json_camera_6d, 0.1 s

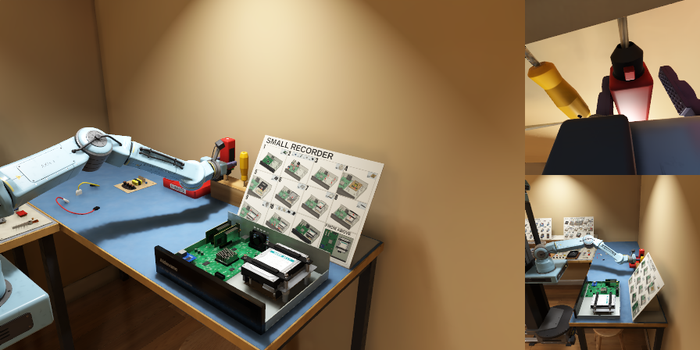R -108 -41 1508, 63 -23 74, -78 -24 58, 59. Base. Camera 656, 2 -93 -37
{"arm": {"position": [-0.108, -0.041, 1.508], "rotation": [-0.050, 0.943, 0.328, -0.775, -0.244, 0.582], "gripper": 0.059}, "base": [0.000, 0.000, 0.000]}

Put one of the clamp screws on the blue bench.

{"arm": {"position": [-0.113, -0.032, 1.493], "rotation": [-0.050, 0.947, 0.317, -0.776, -0.237, 0.585], "gripper": 0.059}, "base": [0.000, 0.000, 0.000]}
